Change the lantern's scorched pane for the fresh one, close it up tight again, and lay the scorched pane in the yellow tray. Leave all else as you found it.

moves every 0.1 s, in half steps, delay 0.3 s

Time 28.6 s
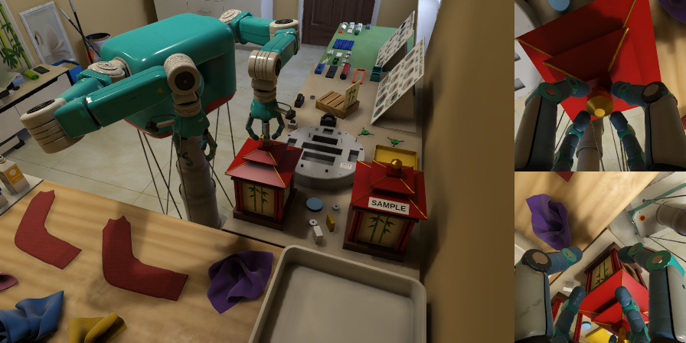C542 R459632415500600500536500593053t500467623i533500623m500533623r467500623e392598398 L503644449499600500495500400036t500524623i525500623m500476623r475500623e520598519

L498496502500618500500
L498496502500618500500
L500496502500616498500
L500496502500618498500
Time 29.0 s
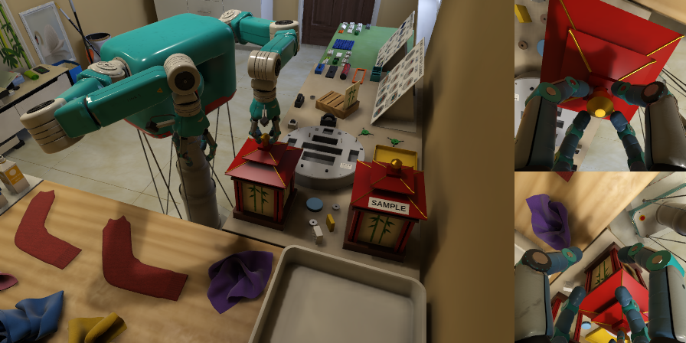C542 R459632415500600500536500593053t500467623i533500623m500533623r467500623e392598398 L503644449500600500420500440036t500524623i525500623m500476623r475500623e520599519

L500496502502618500500
L498496502502618500500
L498496502500618500500
L498496502500616500500
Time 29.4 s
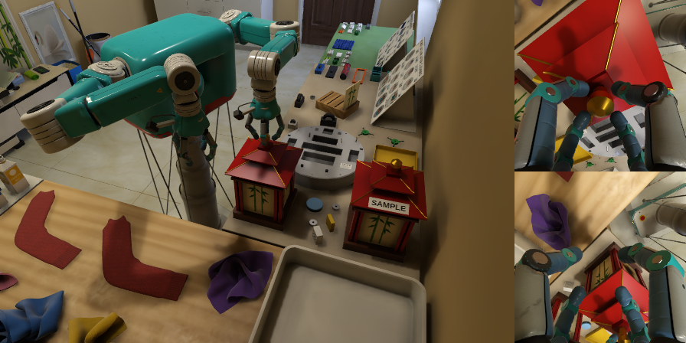C542 R459632415500600500536500593053t500467623i533500623m500533623r467500623e392598398 L503644449500600500403500523036t500524623i525500623m500476623r475500623e520599519

L500496502500616500500
L500496500500610500500
L500496500500568500500
L498496502500526498500
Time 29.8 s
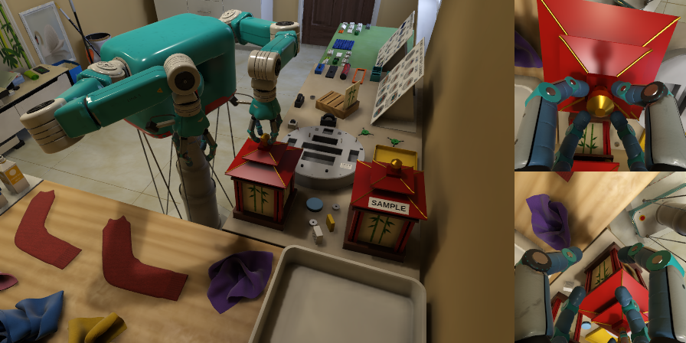C542 R459632415500600500536500593053t500467623i533500623m500533623r467500623e392598398 L503644449500600500455500589036t500524623i525500623m500476623r475500623e520600519

hold
hold
L498496502500496500500t500496500i496500500m500504500r504500500
L498496502500494500500t500495500i490500500m500505500r510500500
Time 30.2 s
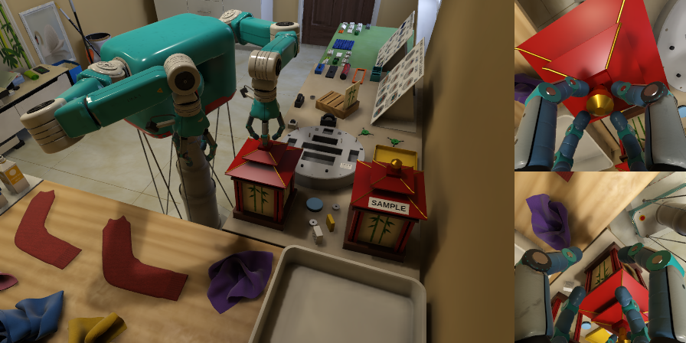C542 R459632415500600500536500593053t500467623i533500623m500533623r467500623e392598398 L503644449500600500507500600036t500524623i525500623m500476623r475500623e520600519

L498496502500492500500t500495500i495500500m500505500r507500500
L498496500500484500500t500495500i495500500m500505500r505500500
L500496500500446500500t500495500i500500499m500505500r500500499
L498496502500406500500t500497498i495500498m500504498r505500498
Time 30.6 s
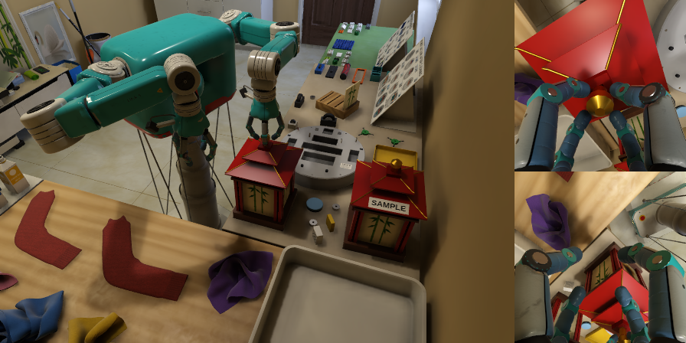C542 R459632415500600500536500593053t500467623i533500623m500533623r467500623e392598398 L503644449500600500505500600030t500522623i522500623m500478623r478500623e520600519

L498496502498386500500t500491496i486500494m500512494r514500494e502504500
L498496500498384500500t500486492i478500489m500520489r522500489
L498496500498384500500t500484491i477500487m500522487r523500487
L498496500498384500500
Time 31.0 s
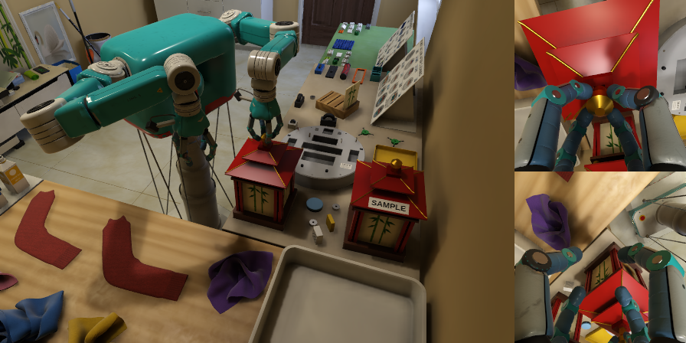C542 R459632415500600500536500593053t500467623i533500623m500533623r467500623e392598398 L503644450500600500466500594025t500519624i520500623m500481624r481500623e520599519

L498494500498382500500t500485492m500521488
L498494500500384500500
L500494500500382502500
L500494500498382500500
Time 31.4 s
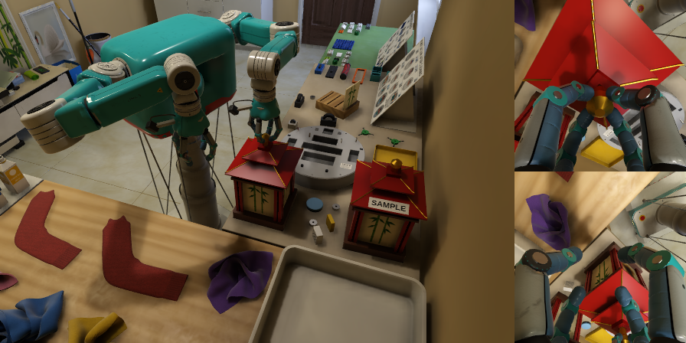C542 R459632416500600500536500593053t500467623i533500623m500533623r467500623e392598398 L503645449500600500406500534022t500517623i518500623m500482623r482500623e520600519

L500494500498384500500
L500494500498382500500
L500494500500382500500e498500498
L500494500500384500500
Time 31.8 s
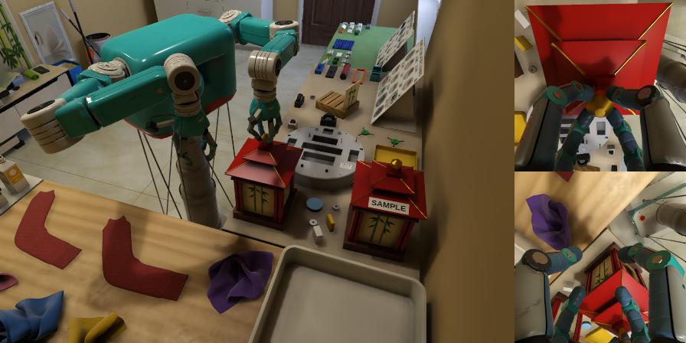C542 R459632415500600500536500593053t500467623i533500623m500533623r467500623e392598398 L503644449500600500413500450022t500517623i518500623m500482623r482500623e520599519

L500494500500384500500
L500494500498384500500
L500494500498382500500
L500494500500382500500
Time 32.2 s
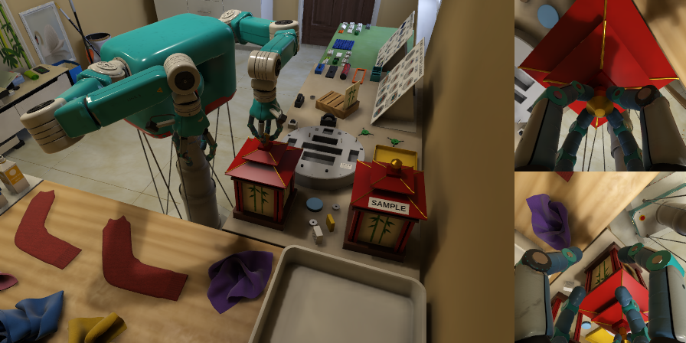C542 R459632415500600500536500593053t500467623i533500623m500533623r467500623e392598398 L503644449500600500483500402022t500517623i518500623m500482623r482500623e520599519

L500496500500384500500
L500494502500384500500
L500494502500384500500
L500494502500382500500e500498500
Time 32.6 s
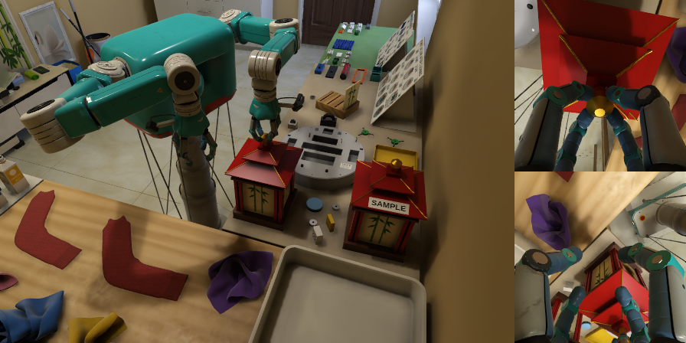C542 R459632416500600500536500593053t500467623i533500623m500533623r467500623e392598398 L503644449499600500564500423022t500517623i518500623m500482623r482500623e520597520

L500494502500382500500
L500496502500384500500
L498494502500384500500
L498494502500392500500
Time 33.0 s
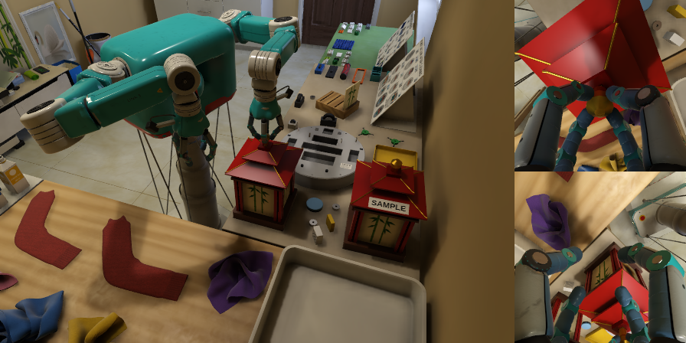C542 R459632415500600500536500593053t500467623i533500623m500533623r467500623e392598398 L503644449500600500600500500022t500517623i518500623m500482623r483500623e520597520

L498496500500432500500
L498494500500476500500
hold
L500496502500500500500
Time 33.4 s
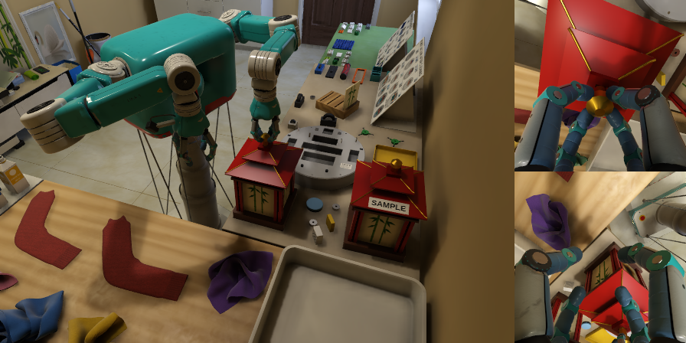C542 R459632415500600500536500593053t500467623i533500623m500533623r467500623e392598398 L503644449500600500566500575022t500517623i518500623m500482623r483500623e520595520

hold
hold
L498494500500504500500t500489495i483500492m500517492r517500492
L498494500500514500500t500496499i494500498m500506498r506500498
L500496502500552500500t500501500i501500500m500499500r499500500
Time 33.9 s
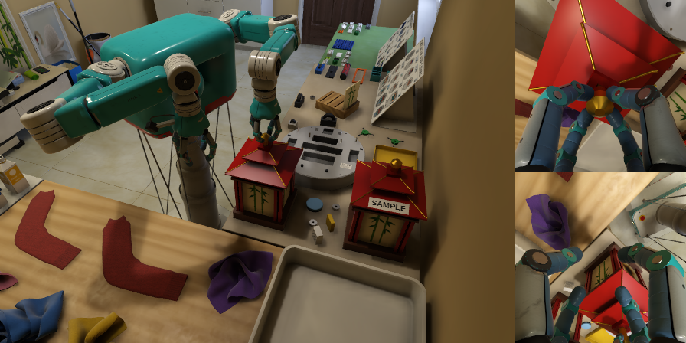C542 R459632415500600500536500593053t500467623i533500623m500533623r467500623e392598398 L503644449500600500557500582022t500517623i518500623m500482623r483500623e520595520

L500496502500592500500t500502500i502500500m500498500r498500500
L500496500500612498500t500503499i503500499m500497499r497500499
L498496500500616498500t500504499i503500499m500497499r496500499
L498496502500616500500i503500500m500497500
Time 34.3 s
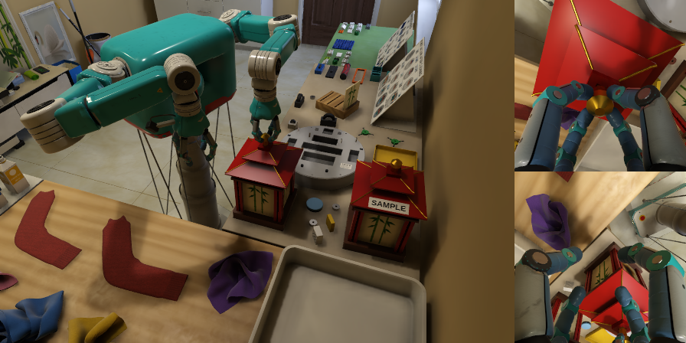C542 R459632415500600500536500593053t500467623i533500623m500533623r467500623e392598398 L503644449500600500571500571024t500519623i519500623m500481623r482500623e520595520

L498498502500616500500t500502500i502500500r497500500
L498498502500616500500t500502501r498500501
L496496500500616500500i501500500m500499500r498500501
L498496500500616498500m500499500
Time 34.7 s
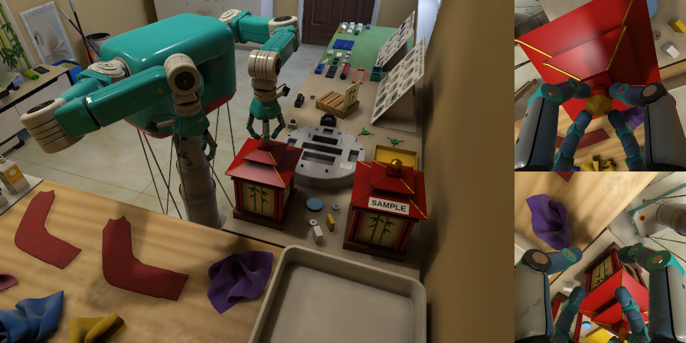C542 R459632415500600500536500593053t500467623i533500623m500533623r467500623e392598398 L503644449500600500600500494032t500522622i523500623m500477622r478500622e520596520

L498496502500616498500
L498496502500616500500i501500500
L498496502500616500500
L498496502500616500500
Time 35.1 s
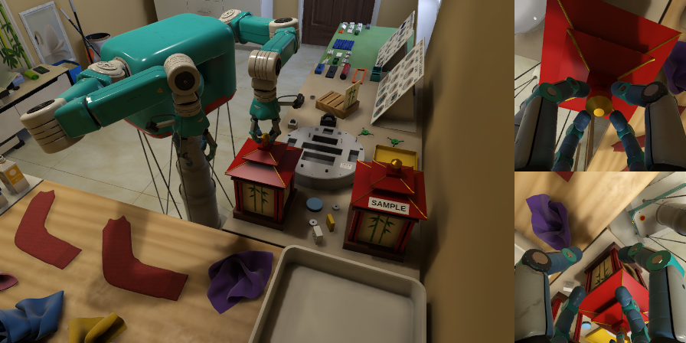C542 R459632415500600500536500593053t500467623i533500623m500533623r467500623e392598398 L503644449500600500560500420035t500524623i524500623m500476623r476500623e520597519

L498496502500616500500
L500496502500614498500
L500496500500616498500
L498496500500616500500
